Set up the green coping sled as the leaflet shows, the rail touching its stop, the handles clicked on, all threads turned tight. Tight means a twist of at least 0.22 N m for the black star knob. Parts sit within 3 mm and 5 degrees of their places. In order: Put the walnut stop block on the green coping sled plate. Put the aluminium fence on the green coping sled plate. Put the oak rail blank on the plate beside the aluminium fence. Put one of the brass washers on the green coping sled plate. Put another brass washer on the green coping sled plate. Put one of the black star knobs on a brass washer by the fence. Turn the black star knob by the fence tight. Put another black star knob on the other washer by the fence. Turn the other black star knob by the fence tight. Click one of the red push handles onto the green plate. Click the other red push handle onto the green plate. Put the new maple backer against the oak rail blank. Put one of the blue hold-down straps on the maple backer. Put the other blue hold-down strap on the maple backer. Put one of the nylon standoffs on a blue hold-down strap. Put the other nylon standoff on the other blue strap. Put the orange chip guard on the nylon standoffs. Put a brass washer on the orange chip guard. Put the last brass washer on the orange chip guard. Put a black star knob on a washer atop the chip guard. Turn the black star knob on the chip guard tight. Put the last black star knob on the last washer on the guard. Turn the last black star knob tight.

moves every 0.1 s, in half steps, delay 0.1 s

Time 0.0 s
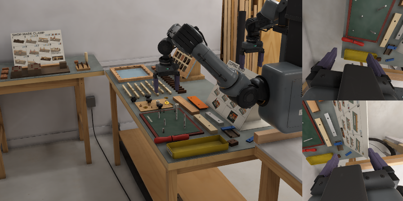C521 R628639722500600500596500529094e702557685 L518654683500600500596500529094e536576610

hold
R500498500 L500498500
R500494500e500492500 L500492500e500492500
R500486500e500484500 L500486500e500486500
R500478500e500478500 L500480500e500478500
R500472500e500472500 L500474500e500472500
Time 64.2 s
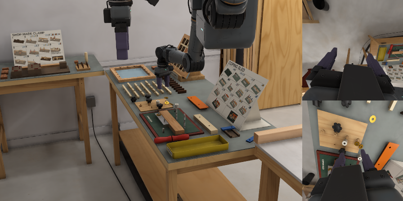C521 R517688796500600500579500561050e552626713 L482563509500600500497500600094e558485506

R511484559500536500500
R510482560500536500500
R508484559500536500500
R509484558500536500500
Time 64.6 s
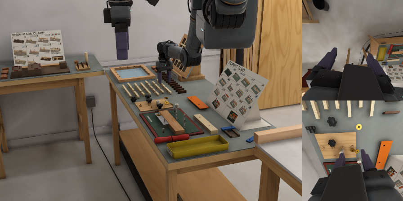C521 R519685809500600500593500536050e550622725 L482563509500600500497500600094e558485506

R511484559503536499500
R509484558503536499500
R507486550500530500500
R505488540500524500500
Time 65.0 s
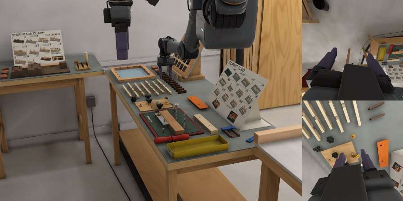C521 R521681821500600500599500510050e547615736 L482563509500600500497500600094e558485506

R504494521500514500500
R501498507
hold
hold
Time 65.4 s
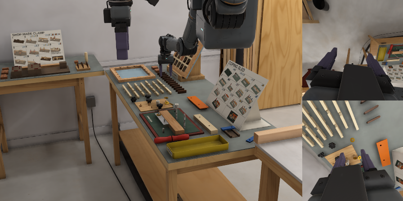C521 R522681824500600500600500504050e547613739 L482563509500600500497500600094e558485506

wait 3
R500504500500502500500 L500504500
R500514500e503514499 L500514500e500514500
R500528500e503532499 L500528500e500530500
R502540501e503542499 L500540500e500540500
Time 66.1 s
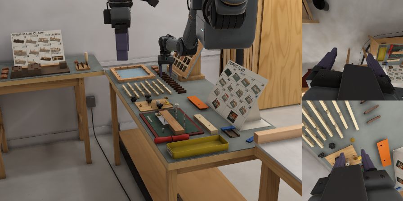C521 R522683824500600500600500503050e547616738 L482566509500600500497500600094e558488506

R500550500e502542501 L500548500e499544497
R500552500e500540500 L500552500e500546496
R500544500e500540500 L500546500e499542497
R499538502e500540500 L500540500e500540500
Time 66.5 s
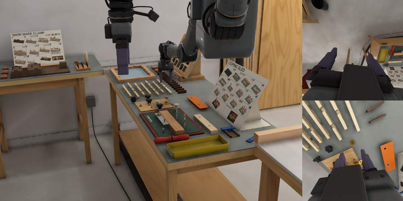C521 R522694824500600500600500503050e547625739 L482576509500600500497500600094e557498505

R502540501e501542498 L500540500e500540500
R500542500e501542498 L500540500e500540500
R500540500e501542498 L500538500e500540500
R500538500e501542498 L500540500e500540500
